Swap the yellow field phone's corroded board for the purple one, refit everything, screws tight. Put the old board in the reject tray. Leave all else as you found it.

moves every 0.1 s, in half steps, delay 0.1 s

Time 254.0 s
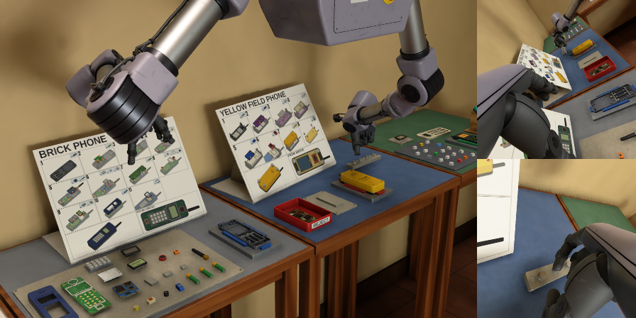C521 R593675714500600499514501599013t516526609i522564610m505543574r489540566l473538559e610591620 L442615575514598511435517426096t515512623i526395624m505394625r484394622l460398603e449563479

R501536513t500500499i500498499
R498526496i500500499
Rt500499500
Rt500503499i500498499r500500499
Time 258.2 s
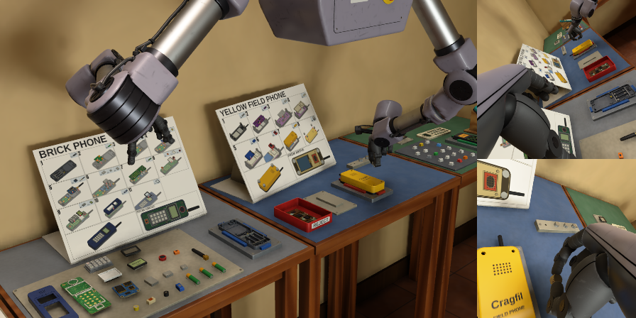C521 R601671673500600500511500599001t514535608i522558610m505544563r488543556l472540552e632583587 L442615575514598511435517426096t515512623i526395624m505394625r484394622l460398603e449563479

R511510443
R505512472
R501510491
R500506500
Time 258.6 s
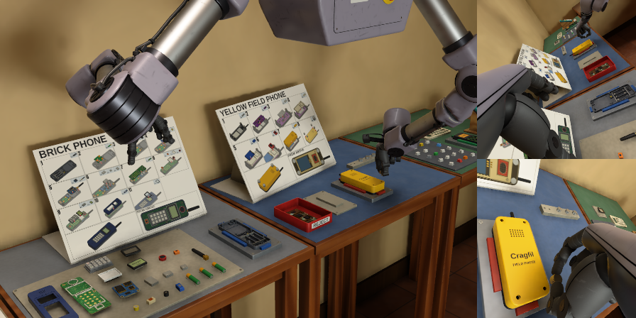C521 R603673661500600500511500599001t514535608i522558610m505544563r488543556l472540552e634579578 L442615575514598511435517426096t515512623i526395624m505394625r484394622l460398603e449563479

hold
Rt504511495m500501500l500501499
hold
R500500500
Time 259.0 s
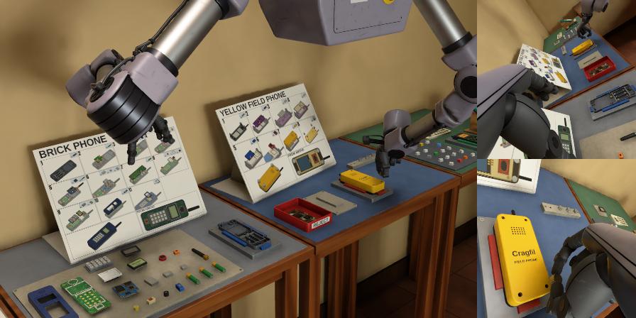C521 R603674660500600500511500599001t515535608i522558610m505545563r488543556l472540551e633580578 L442615575514599511435517426096t515512623i526395624m505394625r484394622l460398603e449563479

R500504500
R500508500
R499510498
R501510497
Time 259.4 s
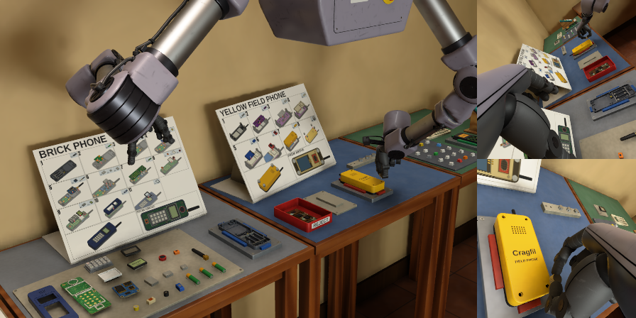C521 R603674661500600500511500599002t516535608i522558610m505545563r488543556l472540551e633580578 L442615575514599511435517426096t515512623i526395624m505394625r484394622l460398603e449563479

R501510497
R500510500
R500510500
R500510500
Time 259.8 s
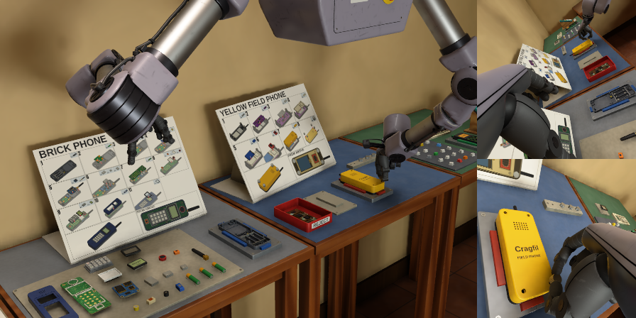C521 R603677660500600500511500599002t516535608i522558610m505545563r488543556l472540551e632581578 L442615575514599511435517426096t515512623i526395624m505394625r484394622l460398603e449563479

R500508500
hold
R500500500
hold
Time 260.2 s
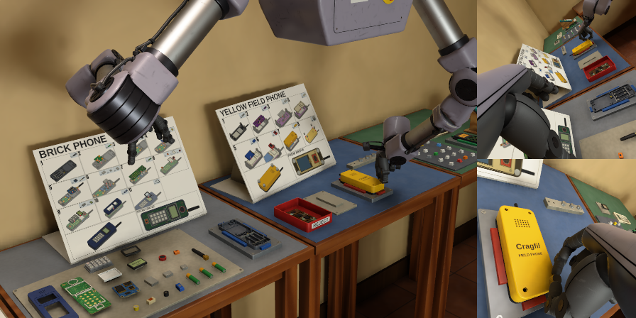C521 R603678660500600500511500599004t516533608i522559610m505545563r488543556l472540551e631581579 L442615575514599511435517426096t515512623i526395624m505394625r484394622l460398603e449563479

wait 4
Rt501509496i499490494
Rt501503499i500496498
Rt500499500i500501500
hold
Rt500499500i500501500
Rt500499500i500501500
Rt500497500i500503500
Rt500495500i500505500
Rt500496500m500500501
Rt500499500m500499505r500498504l500499504
R501496502m500500506r500499505
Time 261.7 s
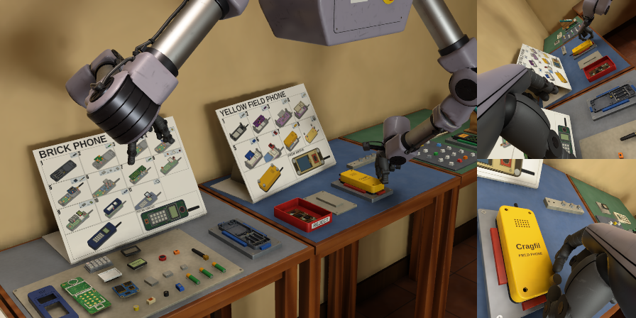C521 R603678660500600500511500599011t516528608i522564610m505545563r488543556l472540551e631581579 L442615575514599511435517426096t515512623i526395624m505394625r484394622l460398603e449563479

R498478512m500500506r500499505l500499504
R498462527m500500505r500499506l500499504
R498470562m500499505l500499504
R494488594500502500500r500499504l500499504
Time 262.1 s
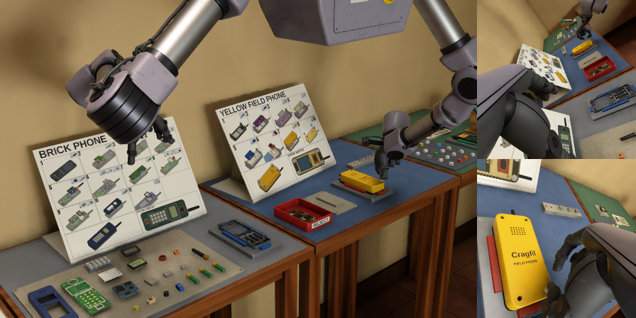C521 R603674663500600500511500599010t516529608i522564610m505545570r488542562l473539555e633580580 L442615575514598511435517426096t515512623i526395624m505394625r484394622l460398603e449563479

R493498610500504500500r500499502l500499502
R493500610l500499501
R494500609500502500500
R494498607502504499500m500500501
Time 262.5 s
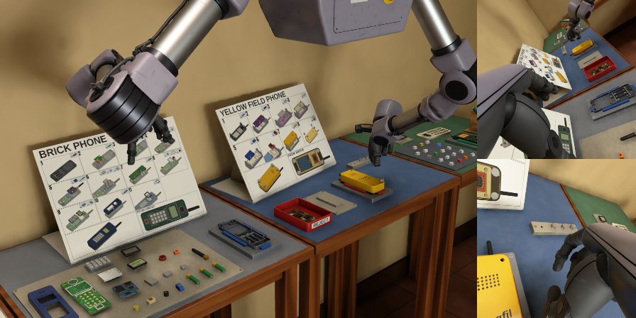C521 R601673688499600499512501599010t516529608i522564610m505544574r489540566l473538559e628586601 L442615575514599511435517426096t515512623i526395624m505394625r484394622l460398603e449563479

R494498609
R495500606499502498500
R496512602499504498500
R494524594502504499500
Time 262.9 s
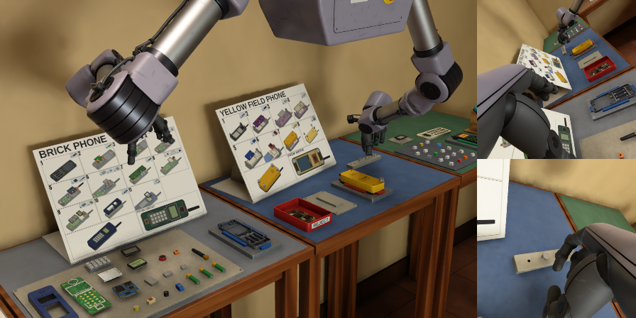C521 R600673711500600499515501599010t516529608i522564610m505544574r489540566l473538559e616589620 L442615575513599511435517426096t515512623i526395624m505394625r484394622l460398603e449563479

R497546554
R500562520
R499552498
R498530496
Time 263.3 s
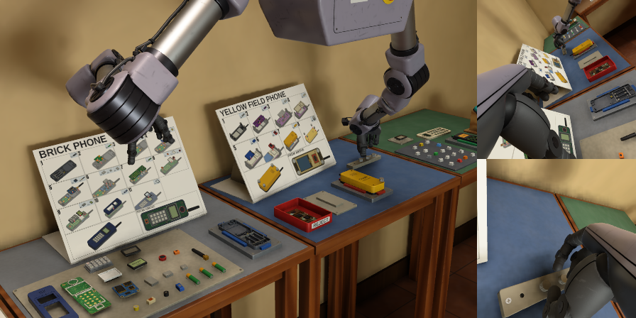C521 R600683721500600500516500599010t516529608i522564610m505544575r489540566l473538559e602590631 L442615575513599511435517426096t515512623i526395624m505394625r484394622l460398603e449563479

R499514498
hold
hold
R502500499
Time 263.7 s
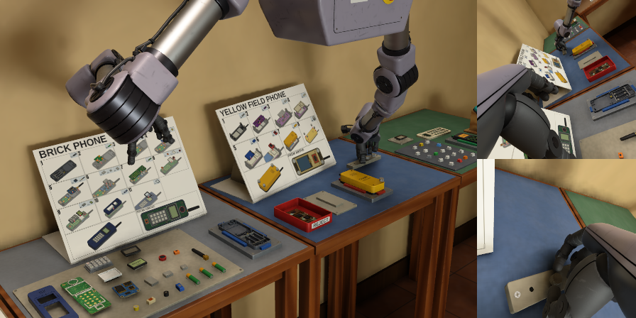C521 R599686721500600500516500599010t516529608i522564610m505544575r489540566l473538559e600589632 L442615575514599511435517426096t515512623i526395624m505394625r484394622l460398603e449563479

hold
R502500499
hold
R502500499
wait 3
Rt500503500i500497500
Rt500505500i500495500
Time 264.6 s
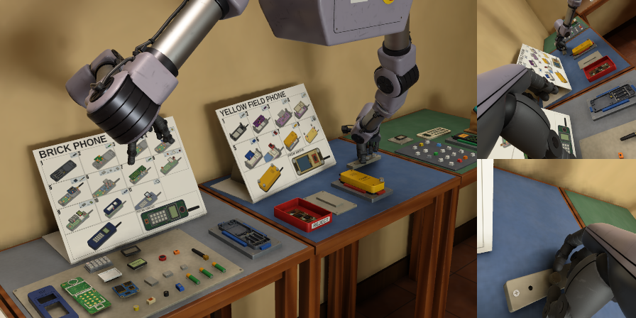C521 R600686721500600500516500599010t516529608i522564610m505544575r489540566l473538559e600590632 L442615575514599511435517426096t515512623i526395624m505394625r484394622l460398603e449563479

hold
Ri500495500
Rt500502500i500497500
Rt500499499i500498499
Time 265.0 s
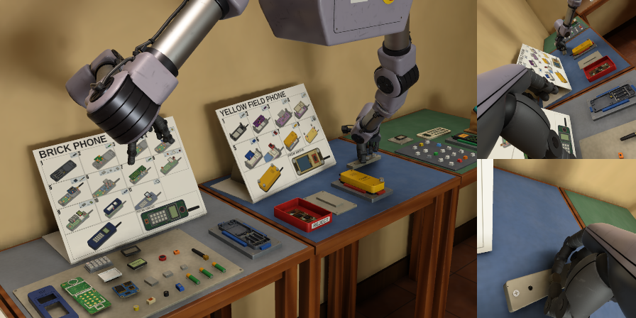C521 R600686721500600500516500599003t516533609i522559610m505544575r489540566l473538559e600590632 L442615575514598511435517426096t515512623i526395624m505394625r484394622l460398603e449563479

Rt500504497i499494496m500500497r500500498l500500499
Rt501510494i499490493r500500497l500500497
Rt501512494i499489493m500500497
Rt502512495i499487493m500500497r500500497
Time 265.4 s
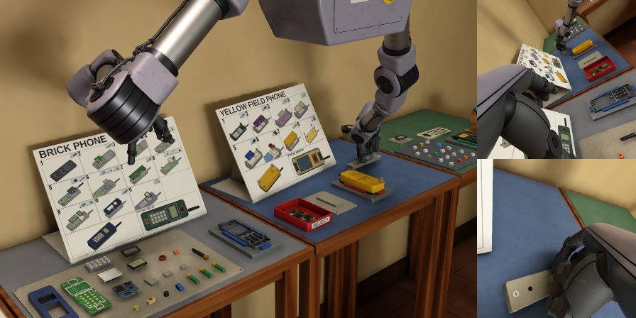C521 R600686721500600500516500599001t515535607i522558609m505544572r489540563l473538557e600590632 L442615575514598511435517426096t515512623i526395624m505394625r484394622l460398603e449563479

R500494500t502511496m500500497r500500497l500500498
R502484499m500500497l500500498
R502464499m500500497r500500497l500500498
R501440497m500500497l500501498
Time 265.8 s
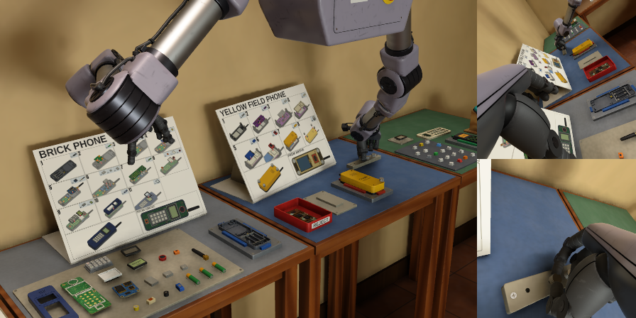C521 R600682721500600500516500599001t515535608i522557610m505544568r489540560l473538555e605590629 L442615575514598511435517426096t515512623i526395624m505394625r484394622l460398603e449563479

R497434473
R495452433m500500497r500501498l500501498
R493478401
R493494392
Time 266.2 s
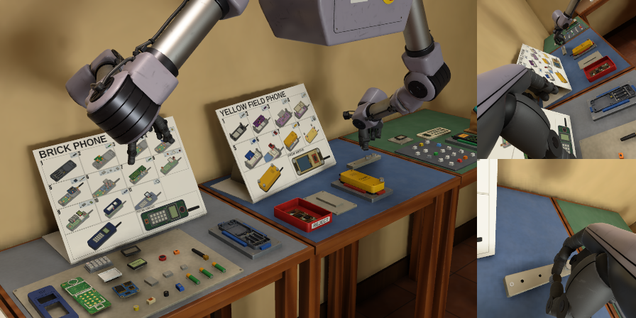C521 R599671709500600500516500599001t515535608i522557610m505544564r488541557l473539552e620589614 L442615575514598511435517426096t515512623i526395624m505394625r484394622l460398603e449563479

R491500387m500501498r500501499l500501499
R491502387
R491502388
R493502388t503511495r500501499l500501499
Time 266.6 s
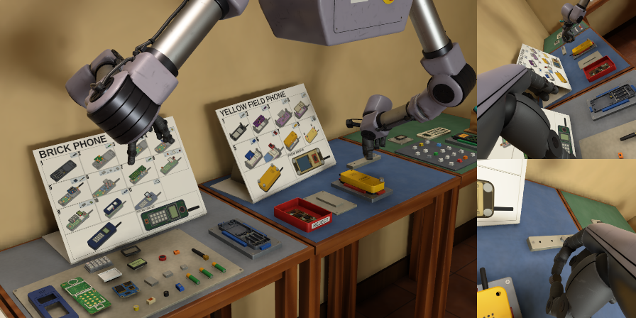C521 R597671687500600500516499599002t515535608i522557610m505545563r488542556l472540552e626587600 L442615575514599511435517426096t515512623i526395624m505394625r484394622l460398603e449563479

R493502386
R491502388
R493504401
R495508422
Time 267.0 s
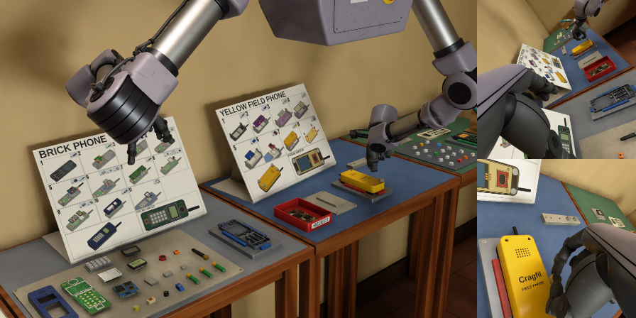C521 R596671661500600500516500599002t515535608i522557610m505545563r488543556l472540551e628583575 L442615575514599511435517426096t515512623i526395624m505394625r484394622l460398603e449563479

R497510451
R500512478
R500510496
hold
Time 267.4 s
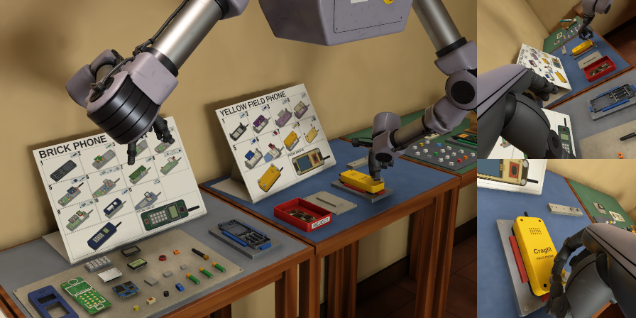C521 R595673654500600500516500599002t515535608i522557610m505545563r488543556l472540551e627581571 L442615575514599511435517426096t515512623i526395624m505394625r484394622l460398603e449563479

hold
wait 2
R501502502
R501506502
R500510500
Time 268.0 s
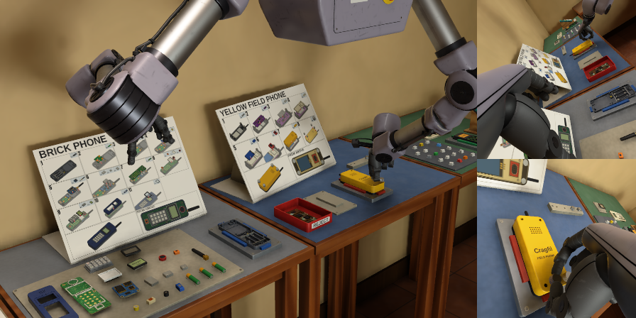C521 R595674654500600500516500599002t515535608i522557610m505545563r488543556l472540551e626582571 L442615575514599511435517426096t515512623i526395624m505394625r484394622l460398603e449563479

R500510500
R500510500
R500510500
R500510500
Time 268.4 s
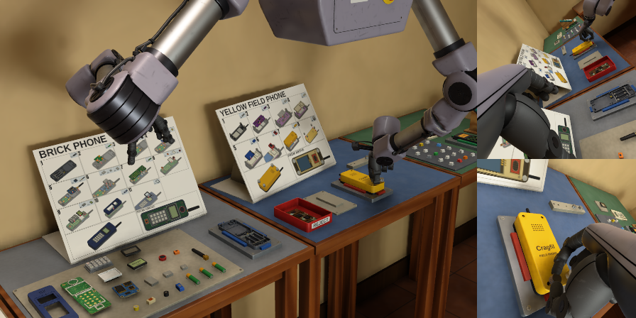C521 R595676654500600500516500599002t515535608i522557610m505545563r488543556l472540551e626583572 L442615575514599511435517426096t515512623i526395624m505394625r484394622l460398603e449563479

R500510500
R500508500
R500504500
Rt503509496i499489492
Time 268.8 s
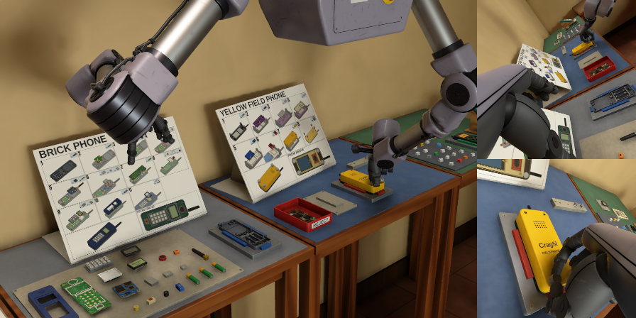C521 R595678654500600500516500599002t515534608i522557610m505545563r488543556l472540551e625583572 L442615575514599511435517426096t515512623i526395624m505394625r484394622l460398603e449563479

Rt502505498i499492495
Rt502504499i499494496
Rt501502499i500497498
Rt500501500i500500501
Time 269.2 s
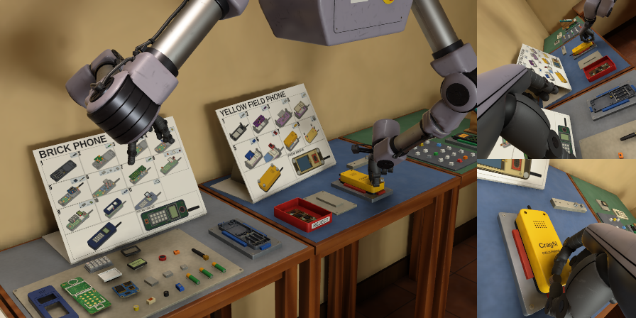C521 R595678654500600500516500599003t516534608i522557609m505545563r488543556l472540551e625583572 L442615575514599511435517426096t515512623i526395624m505394625r484394622l460398603e449563479

Rt499500500i500501500
Ri500501500
Rt500499499i500501499
Ri500501500
Rt501495500i501505500m500500501
Rt501495500m500499505r500498505l500499504
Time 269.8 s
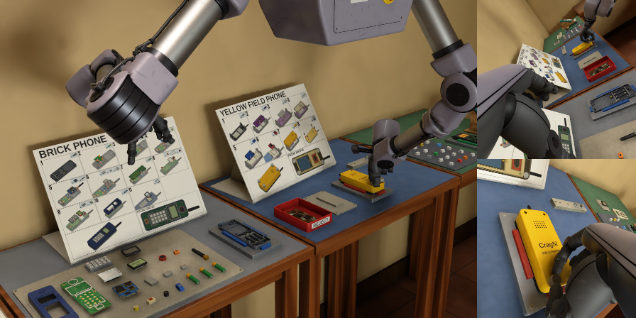C521 R595678654500600500516500599006t515531608i522560610m505545563r488543556l472540551e625583572 L442615575514599511435517426096t515512623i526395624m505394625r484394622l460398603e449563479

Rt500496501m500499506r500497506
Rt500500501m500500506r500498508l500499504
R500494500i500501500m500500506r500499506l500499504
R500482500t500501500m500500505r500500504l500499504
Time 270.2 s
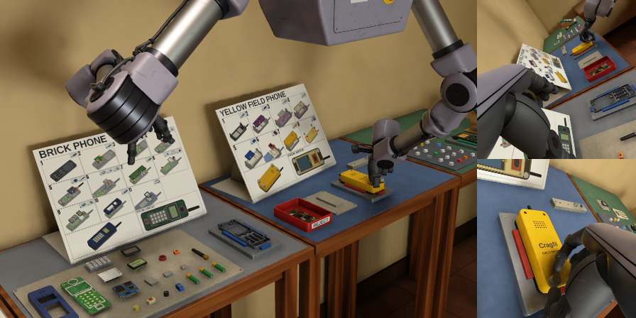C521 R595678654500600500516500599011t515528609i522564610m505544569r489540563l473539555e625583572 L442615575514599511435517426096t515512623i526395624m505394625r484394622l460398603e449563479

R500474500m500499504l500499504
R500474500l500499502
R500482500
R500492500
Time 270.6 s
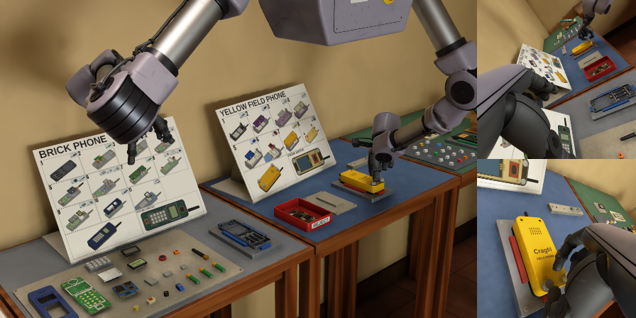C521 R595673654500600500516500599010t515529608i522564610m505543574r489540566l473538559e627581571 L442615575514598511435517426096t515512623i526395624m505394625r484394622l460398603e449563479

R500498500
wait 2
L500502500
R500498500e505506496 L500510500e500510500
Re508514494 L500520500e500520500
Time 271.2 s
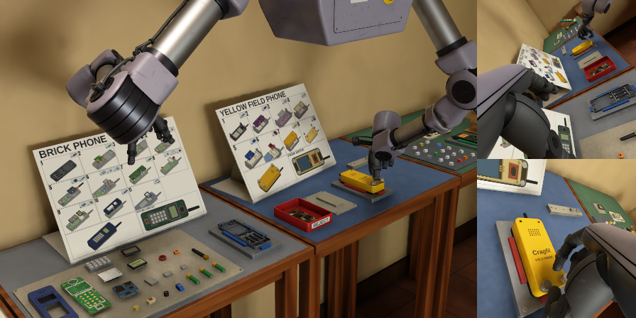C521 R595672654500600500516500599010t515529608i522564610m505543574r489540566l473538559e627582570 L442615575514599511435517426096t515512623i526395624m505394625r484394622l460398603e449564479

R500500500e510518493 L500526500e497526499
Re508518494 L500524500e497524499
L500516500e498516501
L500506500e500506500
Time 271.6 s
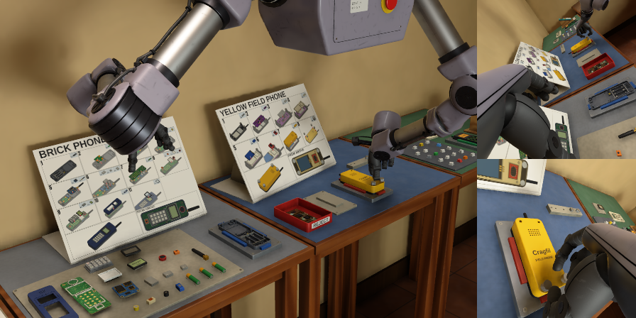C521 R595672654500600500516500599010t515529608i522564610m505543574r489540566l473538559e629585569 L442620575514598511435517426096t515512623i526395624m505394625r484394622l460398603e449568479

L500502500
R500502500
hold
hold
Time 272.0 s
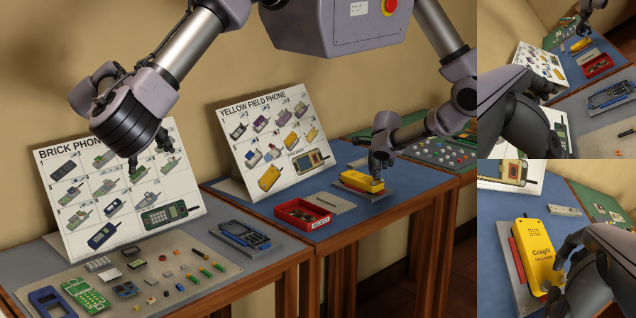C521 R595672654500600500516500599010t515529608i522564610m505543574r489540566l473538559e629585569 L442621575514599511435517426096t515512623i526395624m505394625r484394622l460398603e449569479

R505500526500502500500
R509500557
R512498584500502500500
R514500594
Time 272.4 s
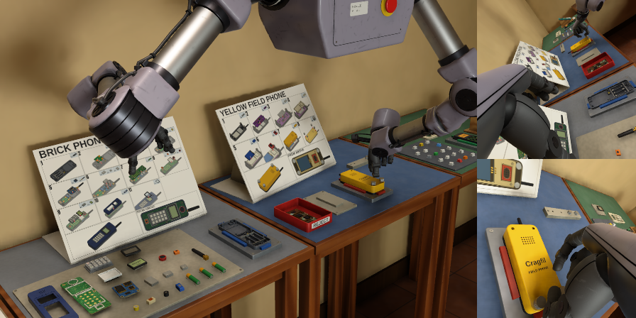C521 R597672663500600500517500599010t515529608i522564610m505543574r489540566l473538559e630586575 L442621575514598511435517426096t515512623i526395624m505394625r484394622l460398603e449569479

R515500602500502500500
R516498604
R516498600499502498500
R515500602499504498500
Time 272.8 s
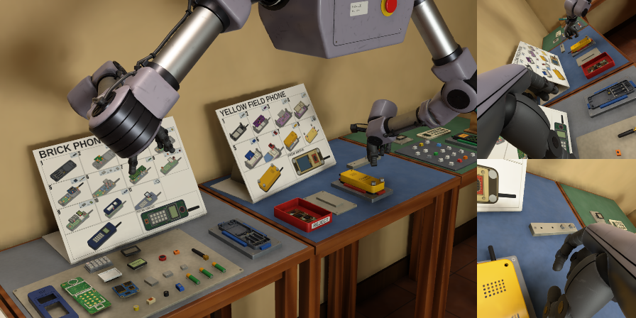C521 R600673684499600500518501598010t515529608i522564610m505543574r489540566l473538559e632589593 L442621575514598511435517426096t515512623i526395624m505394625r484394622l460398603e449569479

R515500600
R516498600502502499500
R517498601502502499500
R515502600
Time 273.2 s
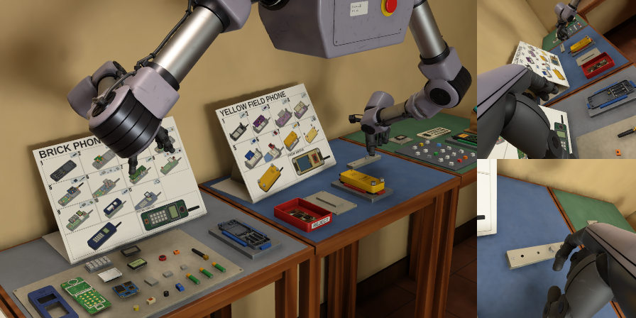C521 R604673710500600499521501598010t515529608i522564610m505543574r489540566l473538559e625592615 L442621575514599511435517426096t515512623i526395624m505394625r484394622l460398603e449569479

R513514592502502499500
R512528580502504499500
R508548549
R501560517
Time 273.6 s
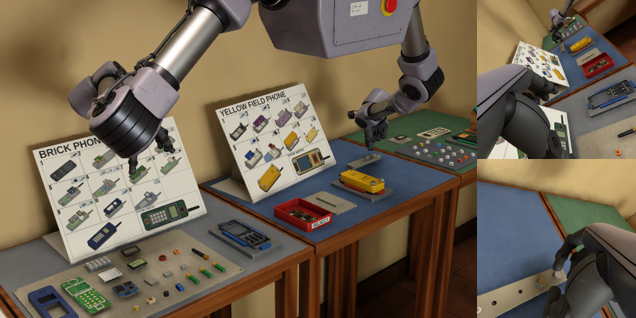C521 R607677726499600500522500597010t515529608i522564610m505543574r489540566l473538559e616593628 L442621575513599511435517426096t515512623i526395624m505394625r484394622l460398603e449569479

R499552498
R498532496
R499512498
R501504497
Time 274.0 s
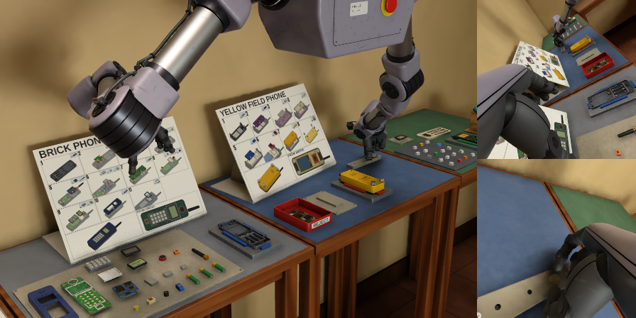C521 R607686727500600500522500597010t515529608i522564610m505543574r489540566l473538559e605593635 L442621575513599511435517426096t515512623i526395624m505394625r484394622l460398603e449569479

hold
hold
R498500501
R497500499500498500500
hold
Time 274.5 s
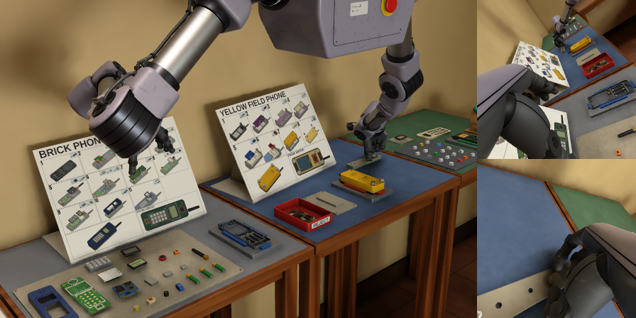C521 R606686726500600500522500598010t515529608i522564610m505543574r489540566l473538559e604593635 L442621575514599511435517426096t515512623i526395624m505394625r484394622l460398603e449569479

R500500500
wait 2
Rt500502500i500498500
Rt500505500i500495500
hold
Ri500495500
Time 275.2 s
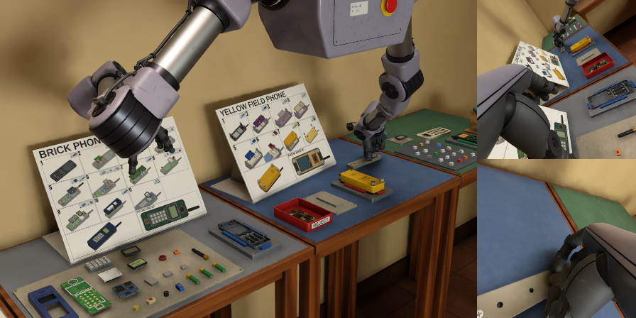C521 R606686726500600500522500598008t515530608i522562610m505543574r489540566l473538559e604593634 L442621575514599511435517426096t515512623i526395624m505394625r484394622l460398603e449569479

Rt500502500i500495500
Rt500497500i500499500
Rt501502498i500496497m500500499r500500499
Rt501508495i499492494m500500497r500500497l500500498
